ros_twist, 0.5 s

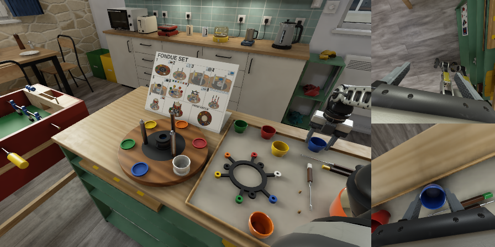R 228 -748 37, 0 0 -100, -96 -27 0, 56. L 330 330 286, 0 0 -100, 0 -100 0, 110. Base. Head -34 37. Camera 112 -49 506, 66 -45 -61, -56 -83 0

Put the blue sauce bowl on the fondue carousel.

right_twist: {linear: {x: 0.032, y: 0.069, z: 0.091}, angular: {x: 0.02, y: 0.01, z: 0.04}}
right_gripper: {position: 0.046}
left_twist: {linear: {x: 0.000, y: 0.000, z: 0.000}, angular: {x: 0.00, y: 0.00, z: 0.00}}
left_gripper: {position: 0.110}
cmd_vel: {linear: {x: 0.000, y: 0.000}, angular: {z: 0.000}}
head: {pan: 0.00, tilt: 0.00}
